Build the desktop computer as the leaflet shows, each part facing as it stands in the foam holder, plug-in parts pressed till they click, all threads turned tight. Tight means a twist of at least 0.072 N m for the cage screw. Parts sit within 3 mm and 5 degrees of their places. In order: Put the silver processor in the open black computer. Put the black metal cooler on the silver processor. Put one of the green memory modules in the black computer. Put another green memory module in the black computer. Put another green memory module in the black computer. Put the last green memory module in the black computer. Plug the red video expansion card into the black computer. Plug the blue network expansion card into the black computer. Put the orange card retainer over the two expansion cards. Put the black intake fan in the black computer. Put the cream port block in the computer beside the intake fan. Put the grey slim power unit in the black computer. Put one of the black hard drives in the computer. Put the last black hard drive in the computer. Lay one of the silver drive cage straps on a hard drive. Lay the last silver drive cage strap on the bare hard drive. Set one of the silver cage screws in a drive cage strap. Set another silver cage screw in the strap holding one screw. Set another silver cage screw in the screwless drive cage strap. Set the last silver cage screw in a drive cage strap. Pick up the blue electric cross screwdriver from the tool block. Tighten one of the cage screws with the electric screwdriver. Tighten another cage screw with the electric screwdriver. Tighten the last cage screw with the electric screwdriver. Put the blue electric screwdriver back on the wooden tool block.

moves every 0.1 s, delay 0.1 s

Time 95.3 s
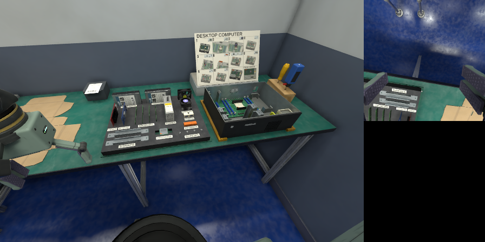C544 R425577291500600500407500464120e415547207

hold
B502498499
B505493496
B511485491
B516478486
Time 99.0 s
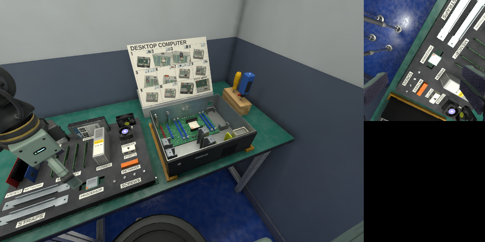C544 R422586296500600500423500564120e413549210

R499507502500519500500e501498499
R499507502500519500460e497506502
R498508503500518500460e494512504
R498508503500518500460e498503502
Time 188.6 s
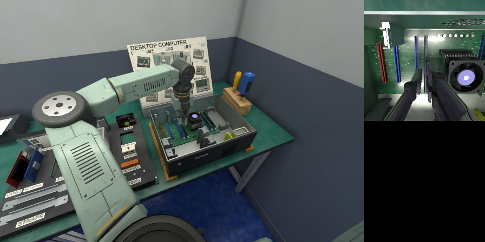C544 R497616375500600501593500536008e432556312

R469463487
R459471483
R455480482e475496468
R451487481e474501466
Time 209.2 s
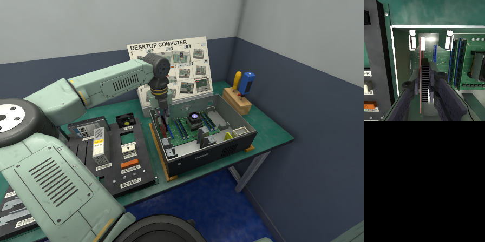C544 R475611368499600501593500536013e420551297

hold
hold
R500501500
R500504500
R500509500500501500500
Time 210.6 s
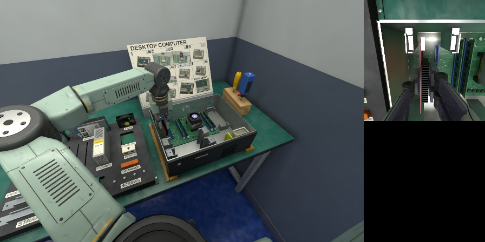C544 R475617368499600501593500536013e419554297

R500508500
R500508500
R500508500
hold
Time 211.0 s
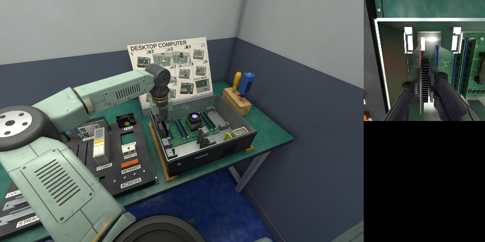C544 R475619368500600501593500536013e419555298

R499504500
R500500500
R500498500
R500497500
hold
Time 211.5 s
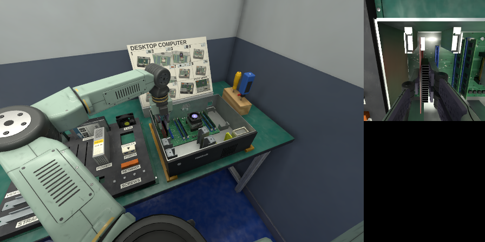C544 R475618368500600501593500536013e419554297

hold
R500498500
R500499500500500500510
R500500500500500500507
R500500500
hold
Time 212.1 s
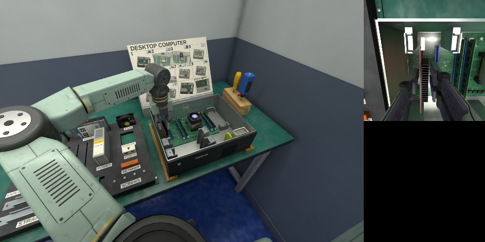C544 R475618368500600501593500536020e419554297

hold
hold
R500494500
R499486500
R498473499
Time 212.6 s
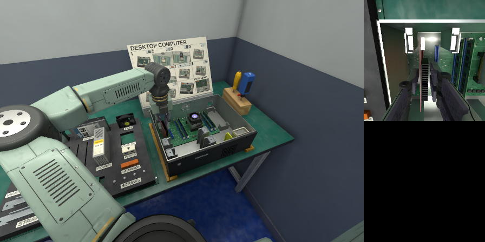C544 R475617368499600501593500536020e419554297

R496464498500500500504
R485464494
R472470488
R460481483
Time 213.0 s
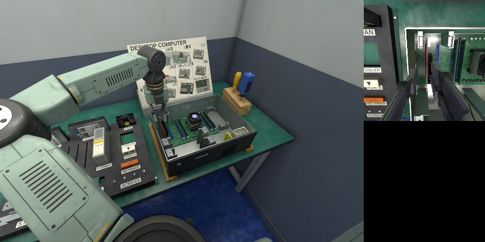C544 R471603366499600501593500536024e419548294

R454492480
R451499479
R451502478e482509464
R450503478e484510464
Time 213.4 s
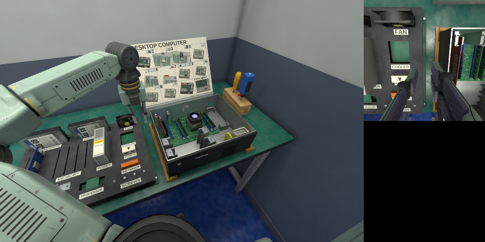C544 R451599358500600501593500536024e412547279

R451503479e488508466
R450503479e490507466
R450503478e491509468
R451503478e493507470
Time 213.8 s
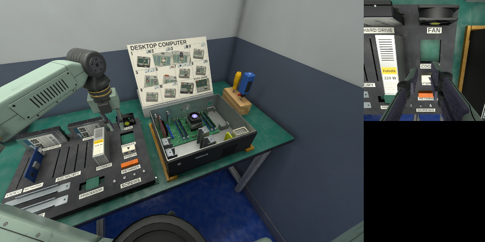C544 R430600349500600501593500536024e406551263

R451503479e495506472
R451503479e496507474
R450503478
R450503479
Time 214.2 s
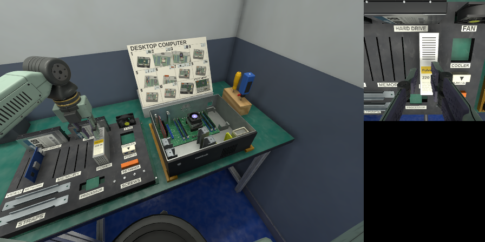C544 R409602339500600501593500536024e403555251

R450503479
R451504479
R450505478
R450505478
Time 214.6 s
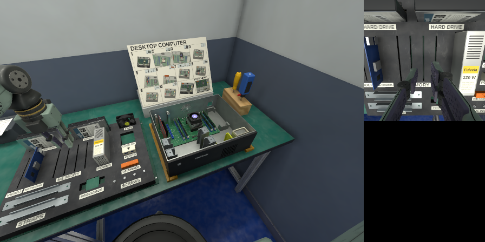C544 R387603330500600501593500536024e402557243

R451505479
R455506481
R460508482
R472508488
